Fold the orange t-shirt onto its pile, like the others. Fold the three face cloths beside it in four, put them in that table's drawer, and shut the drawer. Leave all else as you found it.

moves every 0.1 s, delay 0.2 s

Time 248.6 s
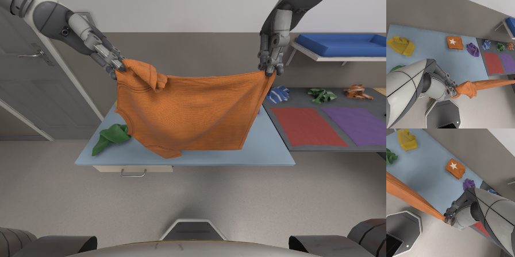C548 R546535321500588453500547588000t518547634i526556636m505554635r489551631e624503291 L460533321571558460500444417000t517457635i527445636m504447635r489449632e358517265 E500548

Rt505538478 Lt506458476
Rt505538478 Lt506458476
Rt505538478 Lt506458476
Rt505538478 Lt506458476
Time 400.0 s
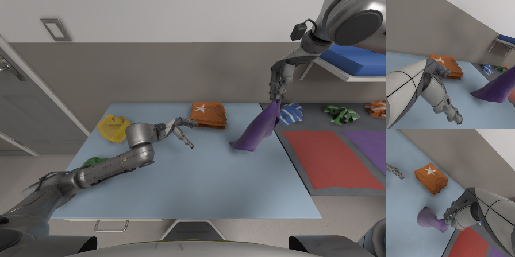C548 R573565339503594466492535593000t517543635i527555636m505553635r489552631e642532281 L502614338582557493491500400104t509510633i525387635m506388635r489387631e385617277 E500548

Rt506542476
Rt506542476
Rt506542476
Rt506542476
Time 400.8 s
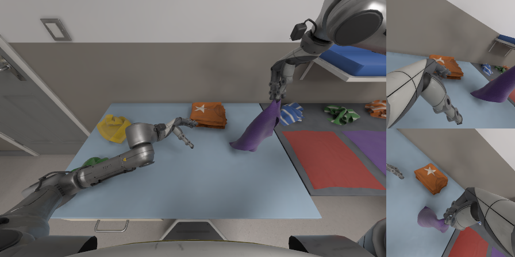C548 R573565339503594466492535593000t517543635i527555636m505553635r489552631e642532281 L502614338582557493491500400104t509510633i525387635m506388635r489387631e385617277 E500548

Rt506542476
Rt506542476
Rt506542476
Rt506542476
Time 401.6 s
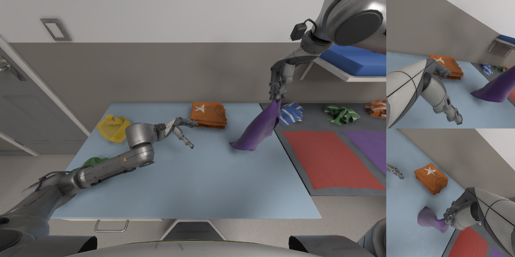C548 R573565339503594466492535593000t517543635i527555636m505553635r489552631e642532281 L502614338582557493491500400104t509510633i525387635m506388635r489387631e385617277 E500548

Rt506542476
Rt506542476
Rt506542476
Rt506542476
Rt506542476
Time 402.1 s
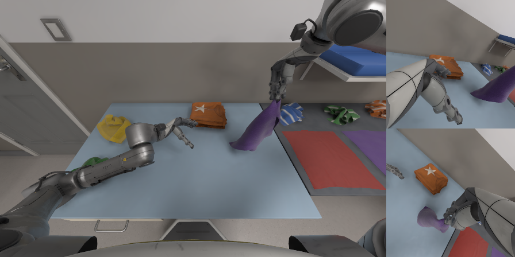C548 R573565339503594466492535593000t517543635i527555636m505553635r489552631e642532281 L502614338582557493491500400104t509510633i525387635m506388635r489387631e385617277 E500548

Rt506542476
Rt506542476 B496502500
Rt506542476 B484507500
Rt506542476 B470513500
Rt506542476 B458519500
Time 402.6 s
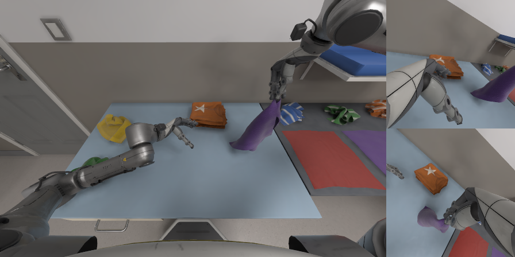C548 R573566339503594465492535593000t517543635i527555636m505553635r489552632e642532279 L502614337581558492491500400104t509510633i525387635m506388635r489387631e384616275 E500548

Rt506542476 B451522499
Rt506542476 B450522499
Rt506542476 B457519500
R501502503500500500500t506542476 B469514500
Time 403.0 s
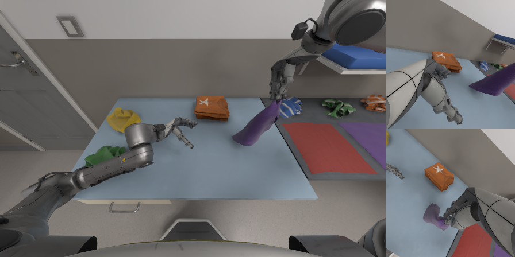C548 R573564339503594466492534594000t517543635i527555636m505553635r489552631e643532281 L502613338582557493491501400104t509510633i525387635m506388635r489387631e385617278 E500548

R501502504t506542476 B483507500
Rt506542476
Rt506542476
Rt506542476
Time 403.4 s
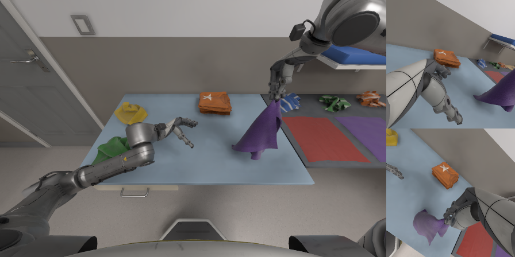C548 R573565340504594466492534594000t517543635i527555636m505553635r489552631e643532282 L502614339582557493491500400104t509510633i525387635m506388635r489387631e385617278 E500548

Rt506542476
Rt506542476
Rt506542476
Rt506542476
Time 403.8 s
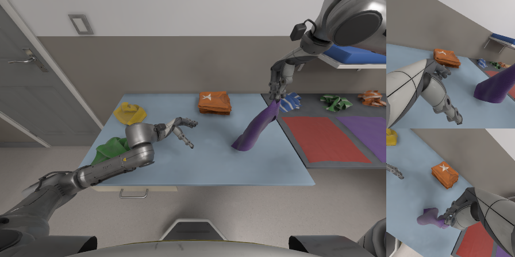C548 R573565339503594466492534594000t517543635i527555636m505553635r489552631e642532280 L502614338582557493491500400104t509510633i525387635m506388635r489387631e385617277 E500548

Rt506542476
Rt506542476
Rt506542476
Rt506542476
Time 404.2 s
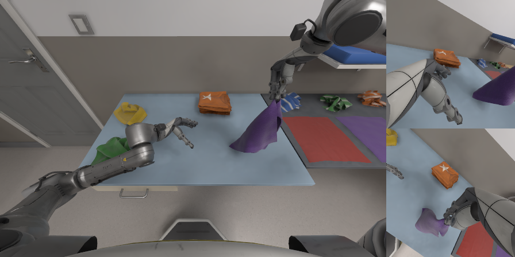C548 R573565339503594466492534594000t517543635i527555636m505553635r489552632e642532280 L502614338582557493491500400104t509510633i525387635m506388635r489387631e385617277 E500548

Rt506542476
Rt506542476
Rt506542476
Rt506542476
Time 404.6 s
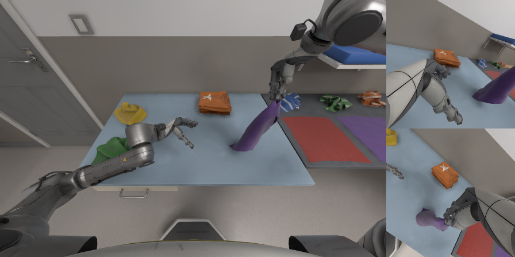C548 R573565339503594466492534594000t517543635i527555636m505553635r489552631e642532281 L502614338582557493491500400104t509510633i525387635m506388635r489387631e385617277 E500548

Rt506542476
Rt506542476
Rt506542476
Rt506542476
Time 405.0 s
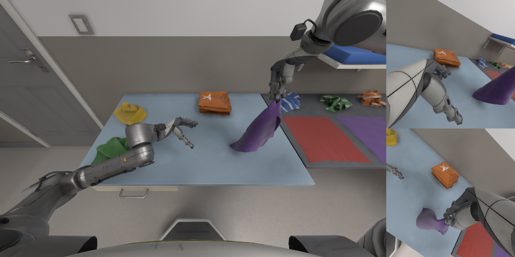C548 R573565339503594466492534594000t517543635i527555636m505553635r489552631e642532281 L502614338582557493491500400104t509510633i525387635m506388635r489387631e385617277 E500548

Rt506542476
Rt506542476
Rt506542476
Rt506542476
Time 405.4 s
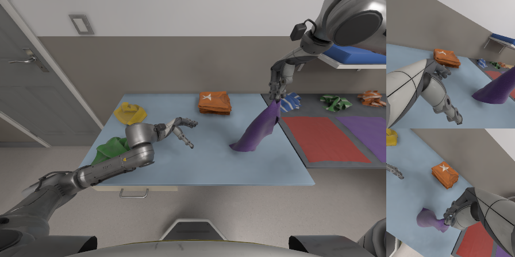C548 R573565339503594466492534594000t517543635i527555636m505553635r489552631e642532281 L502614338582557493491500400104t509510633i525387635m506388635r489387631e385617277 E500548

Rt506542476
Rt506542476
Rt506542476
Rt506542476
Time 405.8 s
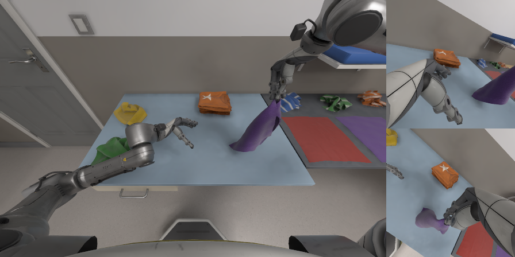C548 R573565339503594466492534594000t517543635i527555636m505553635r489552632e642532281 L502614338582557493491500400104t509510633i525387635m506388635r489387631e385617277 E500548

Rt506542476
Rt506542476
Rt506542476
Rt506542476
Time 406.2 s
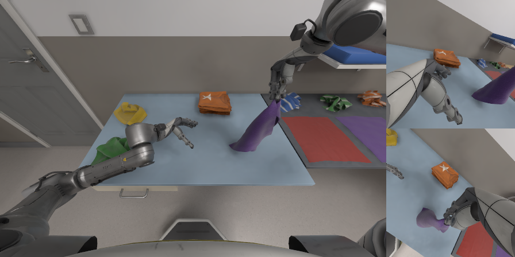C548 R573565339503594466492534594000t517543635i527555636m505553635r489552631e642532281 L502614338582557493491500400104t509510633i525387635m506388635r489387631e385617277 E500548

Rt506542476
Rt506542476
Rt506542476
Rt506542476
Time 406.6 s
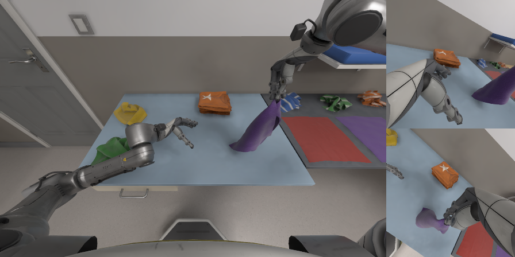C548 R573565339503594466492534594000t517543635i527555636m505553635r489552631e642532281 L502614338582557493491500400104t509510633i525387635m506388635r489387631e385617277 E500548

Rt506542476
Rt506542476
Rt506542476
Rt506542476
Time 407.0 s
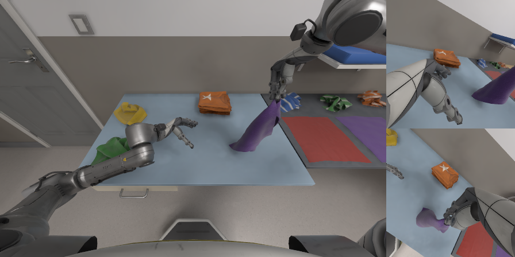C548 R573565339503594466492534594000t517543635i527555636m505553635r489552631e642532281 L502614338582557493491500400104t509510633i525387635m506388635r489387631e385617277 E500548

Rt506542476
Rt506542476
Rt506542476
Rt506542476
